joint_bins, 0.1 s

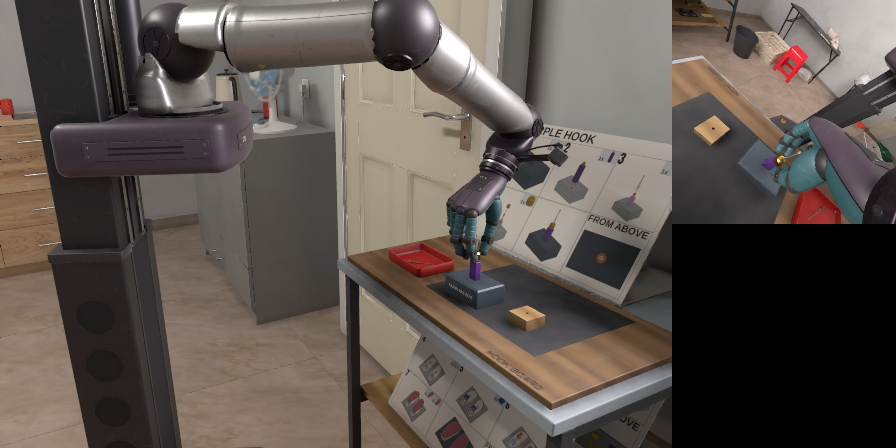R joints 21 89 59 65 110 -99 5, 545 -2 101, 1 1 -100, -84 -55 -1, 19, tips 15 29 124, 24 64 125, 7 64 125, -10 40 66, -21 40 59. Torso joints 807. Base. Camera 274 -898 461, 3 95 -32, 100 -4 -3

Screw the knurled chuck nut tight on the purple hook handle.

129 121 123 147 109 139 105 53 128 128 128 128 128 128 128 128 128 128 128 128 128 128 128 128 128 128 128
